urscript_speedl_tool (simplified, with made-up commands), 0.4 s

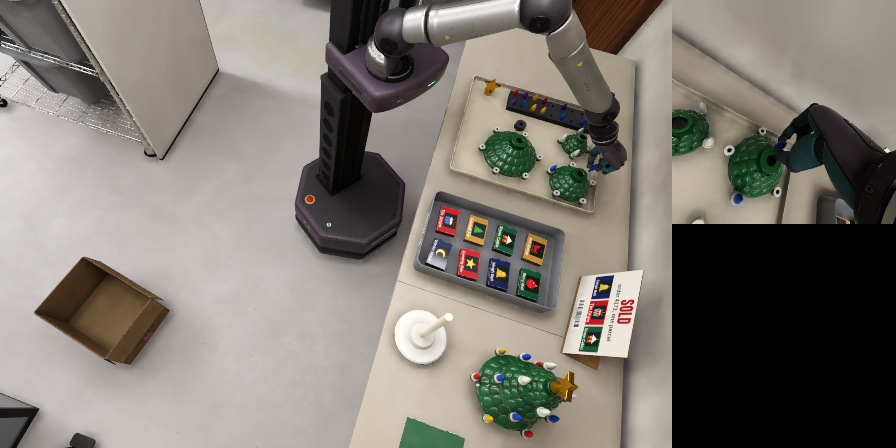R 822 997 655, -1 100 0, 91 1 -41, 2, tips 15 35 124, 16 58 125, 7 45 63, -10 42 56, -22 42 51. Base. Camera 1953, 4 91 41, 100 -5 0

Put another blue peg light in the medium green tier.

speedl(in_tool([-0.099, 0.040, 0.099, -0.01, 0.01, -0.21]), a=5)
rq_move(255)
set_thumb([0.000, 0.000, 0.000])
set_index([0.000, 0.000, 0.000])
set_middle([0.000, 0.000, 0.000])
set_ring([0.000, 0.000, 0.000])
set_little([0.000, 0.000, 0.000])
set_base([0.000, 0.000, 0.000])
